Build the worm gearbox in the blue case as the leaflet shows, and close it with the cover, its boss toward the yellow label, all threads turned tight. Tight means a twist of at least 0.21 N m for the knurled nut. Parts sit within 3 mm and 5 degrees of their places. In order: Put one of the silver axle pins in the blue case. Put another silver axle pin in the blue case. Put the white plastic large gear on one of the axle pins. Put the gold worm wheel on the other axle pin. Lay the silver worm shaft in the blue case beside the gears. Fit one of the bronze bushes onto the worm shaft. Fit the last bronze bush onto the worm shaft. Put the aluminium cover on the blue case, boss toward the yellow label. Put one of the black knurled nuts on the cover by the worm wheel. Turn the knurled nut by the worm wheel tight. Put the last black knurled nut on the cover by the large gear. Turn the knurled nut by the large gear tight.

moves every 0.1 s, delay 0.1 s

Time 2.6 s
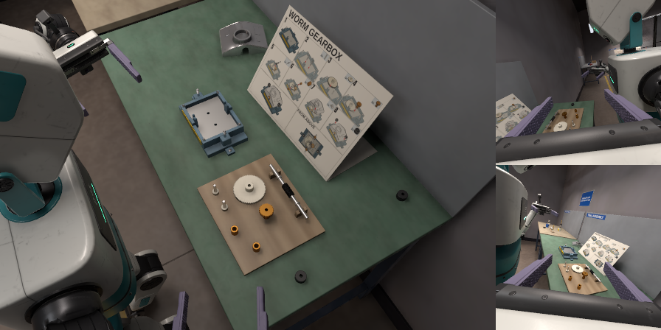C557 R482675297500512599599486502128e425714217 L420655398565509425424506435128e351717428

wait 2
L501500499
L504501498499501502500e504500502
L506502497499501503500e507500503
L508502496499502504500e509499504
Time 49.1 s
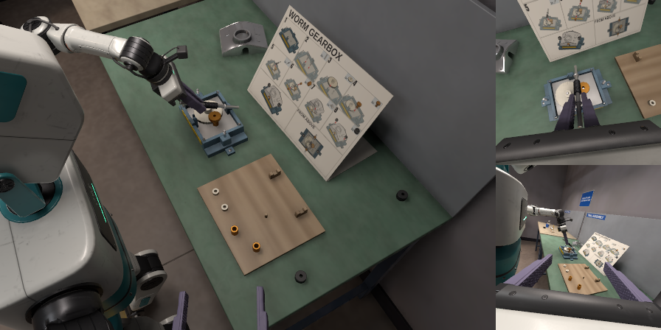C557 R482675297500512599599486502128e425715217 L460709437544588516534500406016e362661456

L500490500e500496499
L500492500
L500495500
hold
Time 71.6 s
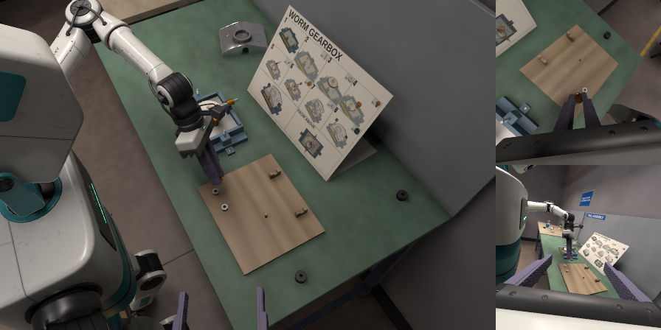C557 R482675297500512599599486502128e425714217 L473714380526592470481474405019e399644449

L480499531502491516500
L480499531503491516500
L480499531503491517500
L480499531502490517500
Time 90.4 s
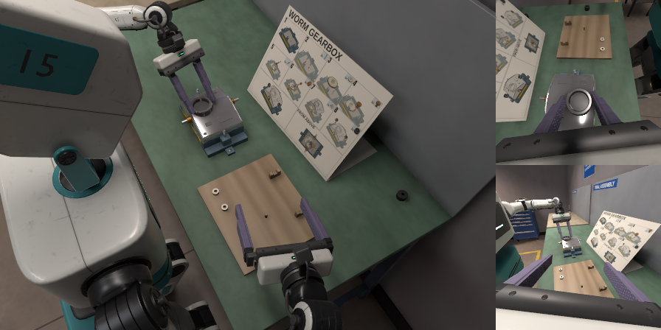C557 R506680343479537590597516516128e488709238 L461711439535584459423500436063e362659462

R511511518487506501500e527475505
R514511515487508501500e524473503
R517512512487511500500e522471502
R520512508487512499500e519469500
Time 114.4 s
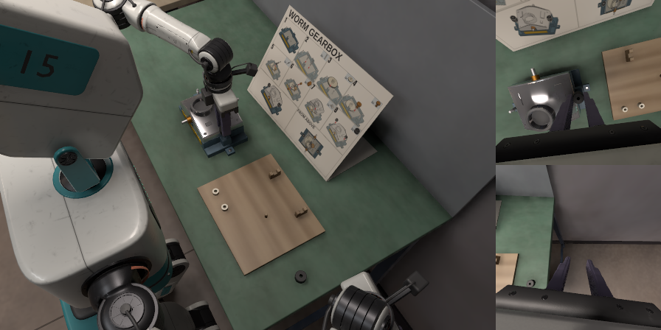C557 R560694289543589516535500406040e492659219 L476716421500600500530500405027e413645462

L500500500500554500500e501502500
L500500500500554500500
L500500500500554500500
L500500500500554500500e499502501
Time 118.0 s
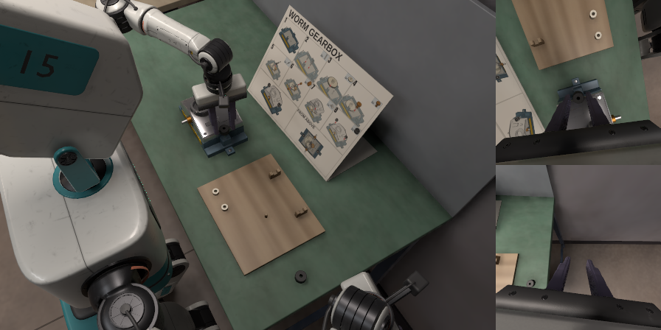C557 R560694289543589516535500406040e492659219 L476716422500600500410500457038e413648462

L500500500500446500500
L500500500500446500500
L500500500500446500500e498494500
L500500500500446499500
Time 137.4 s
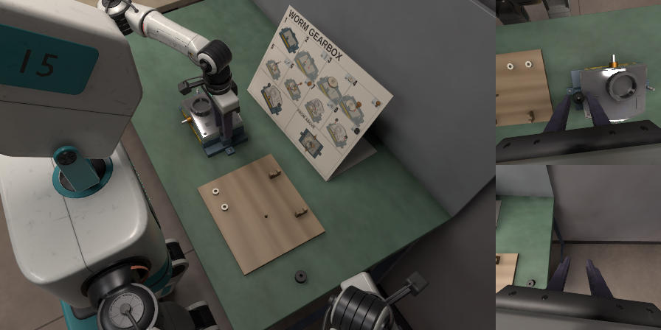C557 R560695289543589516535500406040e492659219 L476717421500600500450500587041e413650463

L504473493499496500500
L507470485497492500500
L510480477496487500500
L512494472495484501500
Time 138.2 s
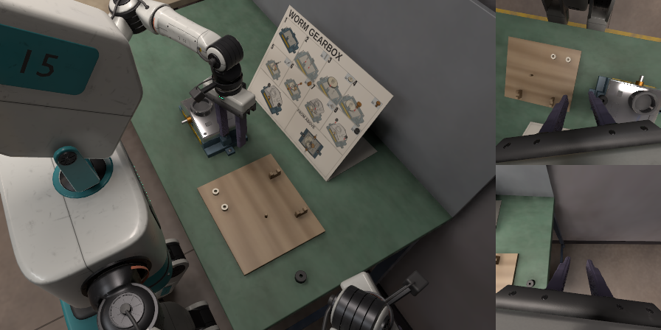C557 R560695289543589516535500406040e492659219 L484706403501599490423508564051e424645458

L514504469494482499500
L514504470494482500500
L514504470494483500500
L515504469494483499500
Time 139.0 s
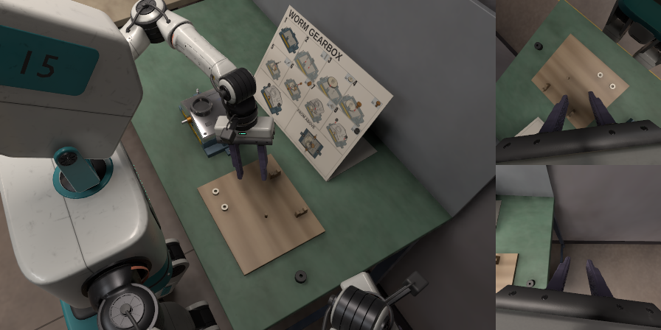C557 R560695289543589516535500406040e492659219 L497710376511597477402514513051e438644448

L515504470495482499500
L515504470494483500500
L515504470494483500500
L515504471494483499500
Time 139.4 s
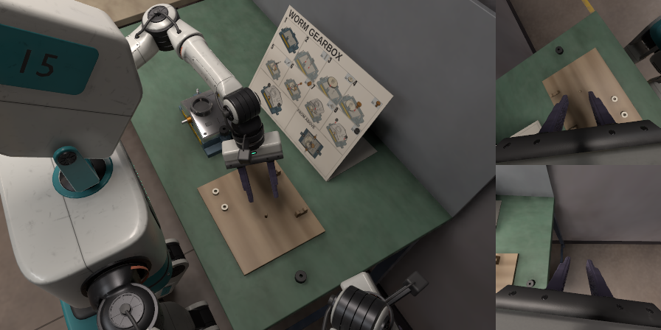C557 R560695289543589516535500406040e492659219 L504711362518595473402514485051e446645442

L514503470494483499500
L515503470494482499500
L515504471495482500500
L515504471495483500500
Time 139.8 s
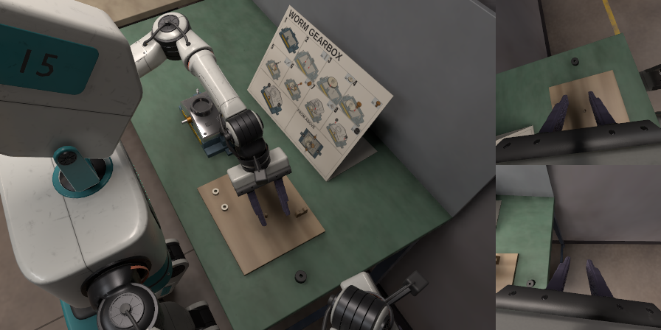C557 R560695289543589516534500406040e492659219 L510713349526592471410512458051e452645434

L515503471494483499500
L515504471494482499500e512497476
L515504471494482499500
L515503471495483500500
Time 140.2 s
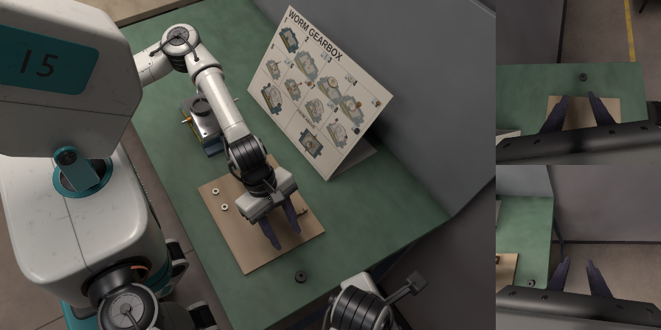C557 R560695289543589516534500406040e492659219 L517715336534590472424508435051e459644423

L515504472495483500500
L514507473495483499500
L511515477495486499500
L509522483496490500500
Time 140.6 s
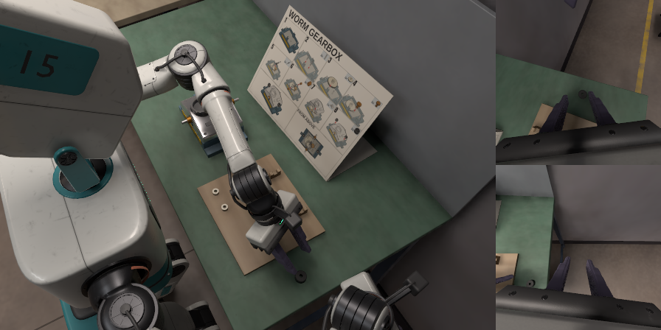C557 R560695289543589516534500406040e492659219 L523718324541588474443502418051e464645410

L505523491498494500500
L501519497
L500511500
hold
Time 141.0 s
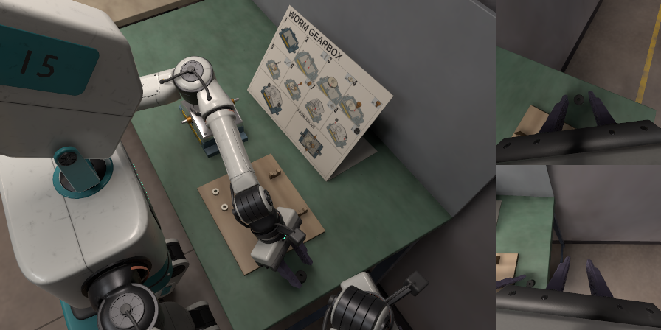C557 R560695289543589516535500406040e492659219 L525727320542587476450500413051e466650403

hold
hold
L500506500
L500512500
L500514500
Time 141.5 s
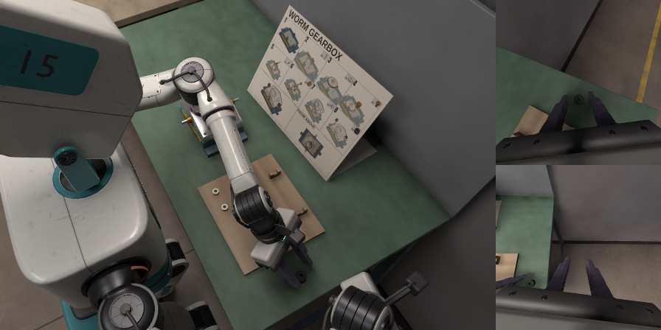C557 R560695289543589516535500406040e492659219 L525728320543587475450500414051e466651404

L500512500
L500507500
hold
hold
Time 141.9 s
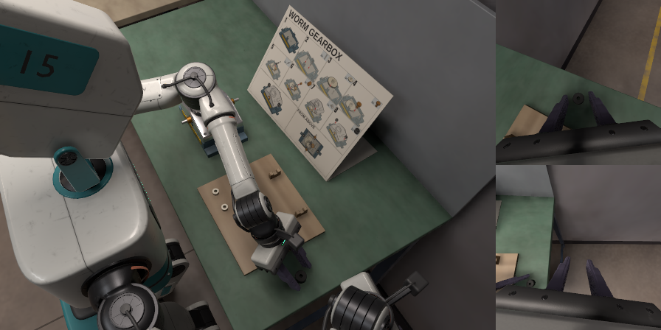C557 R560695289543589516535500406040e492659219 L525733320543587475450500414051e467654403

L500500499500500500460
L500500500500500500460
L500500500500500500460
hold
L500500500500500500464
hold
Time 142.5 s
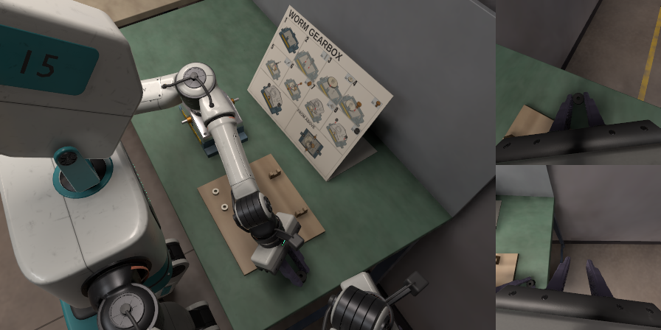C557 R560695289543589516535500406040e492659219 L525733320543587475450500414027e467654403

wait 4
L500491500
L500480500
L499467502500499500500
L497457507500498500500e494474509
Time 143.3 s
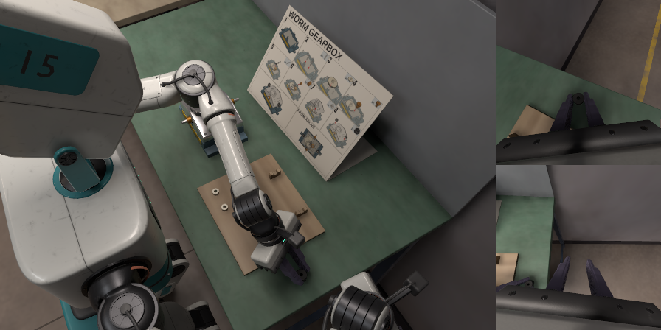C557 R560695289543589516535500406040e492659219 L525729320543587475450500414027e467652403

L493454515500497500500e491470515
L488456524500494500500
L483466535500491500500
L480477543500490501500
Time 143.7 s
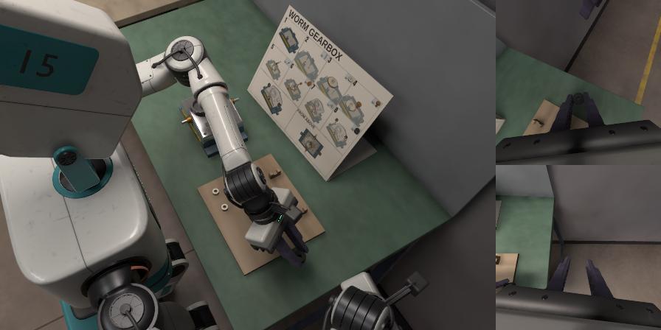C557 R560695289543589516535500406040e492659219 L522710327545587478455500411027e463640410

L478487548500489501500
L476496550501487501500
L476500551501487501500
L476501551501487501500e473493534
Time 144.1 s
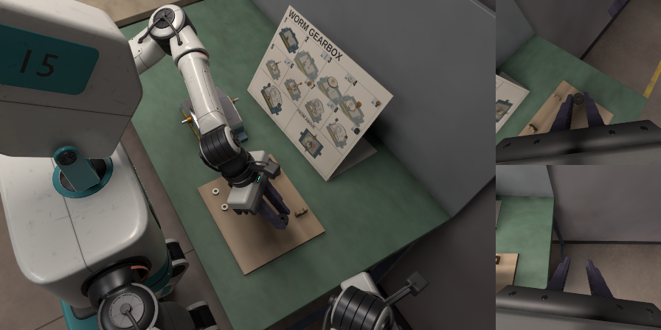C557 R560695289543589516535500406040e492659219 L512702347548586485471500404027e453633426

L476501551500487501500e470493533
L475501551500487501500e468496532
L475502552501487501500e466499531
L475502552501487501500e464501529
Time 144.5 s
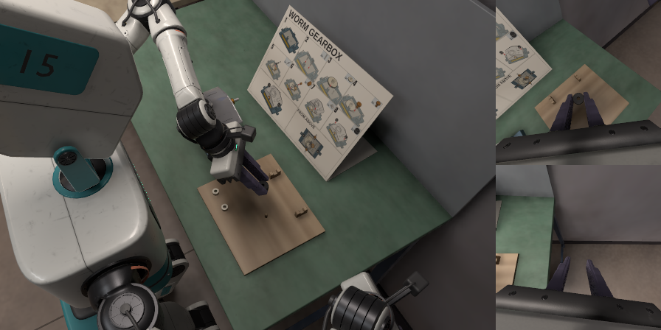C557 R560694289543589516535500406040e492659219 L501702369550586494489499401027e440631442

L475501551501487501500e461503529
L475501551500487501500e458505526
L475502551500487501500e455507524
L475502551501487501500e453508522
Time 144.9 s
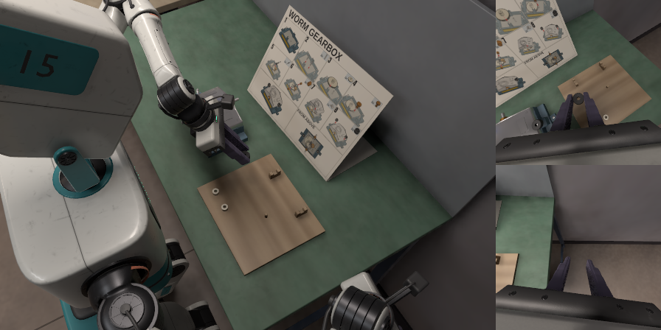C557 R560695289543589516535500406040e492659219 L491702391550587504509499400027e422632455

L475501552501487501500
L475501551501487500500
L477501552501487500500
L478500552500487501500
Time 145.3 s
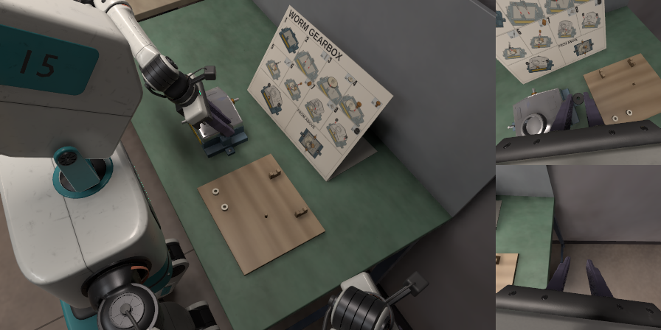C557 R560695289543589516535500406040e492659219 L480703414548587513528500404027e400638463

L477500551500487501500
L474501550501487500500
L472500549501488500500
L472500549501488501500
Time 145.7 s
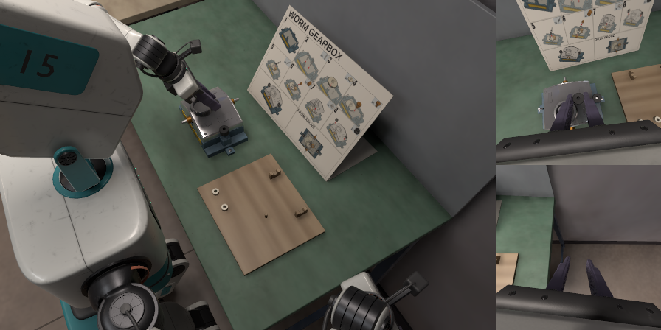C557 R560695289543589516535500406040e492659219 L469703437545587522546499411027e378648465

L473503549501487501500
L476507546500488500500
L483515532500491500500
L490521518501495500500
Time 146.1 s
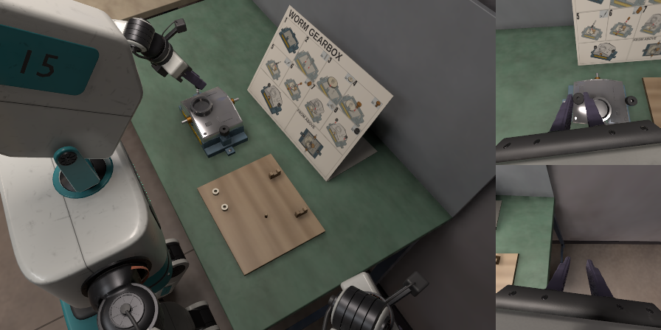C557 R560695289543589516535500406040e492659219 L457704458540587530561499421027e360658461

L496518507
L499511501
L500506499
L501502500
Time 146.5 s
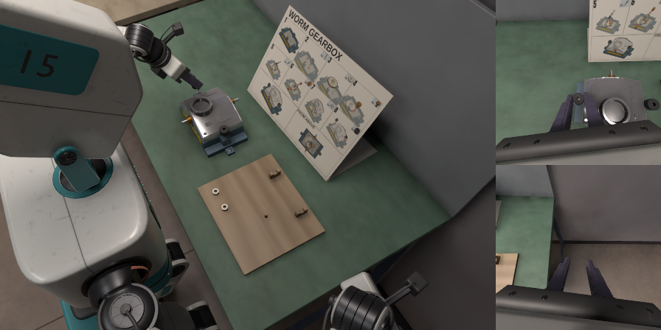C557 R560695289543589516535500406040e492659219 L455711463538587532564500423027e356661459

hold
hold
L500503500
L500506500
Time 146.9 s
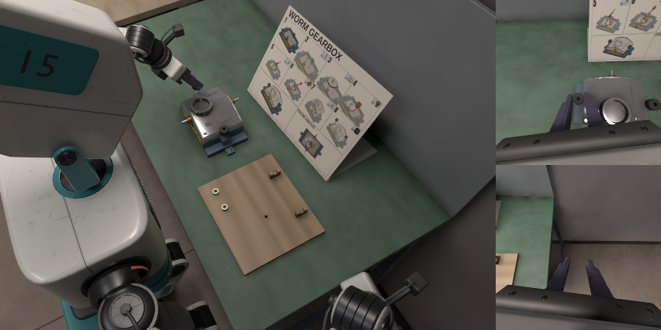C557 R560695289543589516535500406040e492659219 L455712463538587532564500423027e356661459

L500507500500499500500
L500506500
L500505500
L500504500
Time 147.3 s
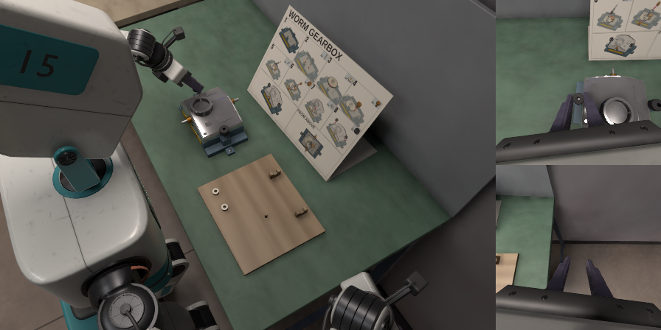C557 R560695289543589516535500406040e492659219 L455715463538586533565500424027e356661459

hold
hold
L500501500500500501511
hold
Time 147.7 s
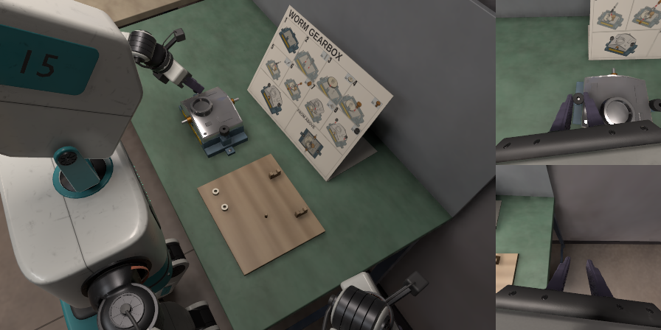C557 R560695289543589516535500406040e492659219 L455716463538586533565500424027e356661459

hold
hold
L500500500
hold
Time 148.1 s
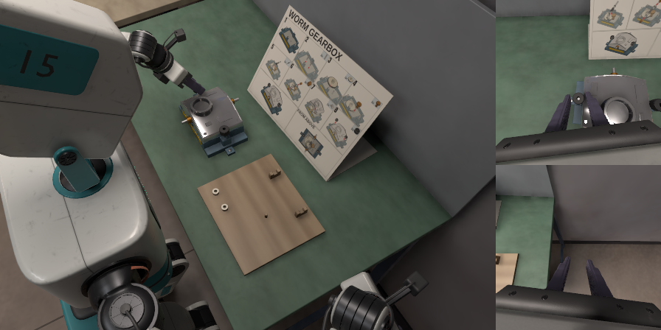C557 R560695289543589516535500406040e492659219 L455716463538587532565500424038e357661459

L500499500499500500500
L500500500498499501500
L500501500496498503500
L500501500494496506500
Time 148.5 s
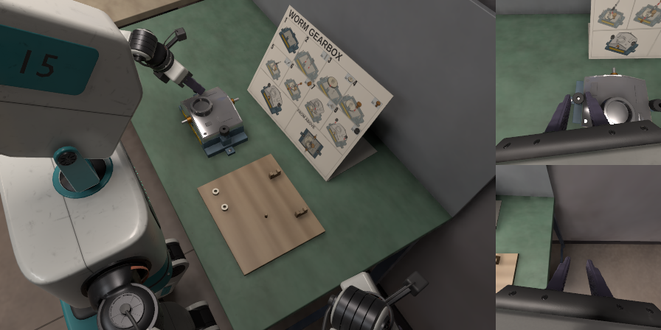C557 R560695289543589516535500406040e492659219 L455716463536588531566500425038e357660459

L499500500491494508500
L499500500490493509500
L500500500489493510500e523486507
L500500500489493511500
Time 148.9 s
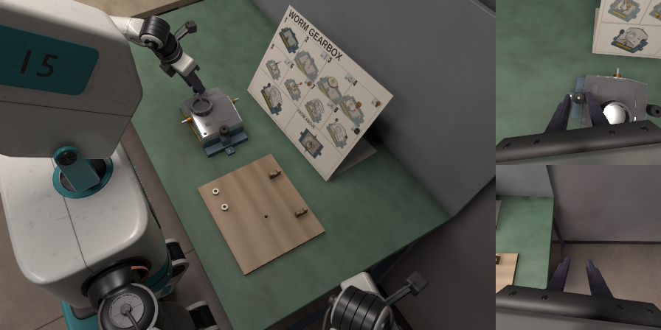C557 R560694289543589516535500406040e492659219 L455716463522595521572498431038e364657462

L499500500489493510500
L499500499489494509500
L499499499491494509500
L500499499493495507500e515492502
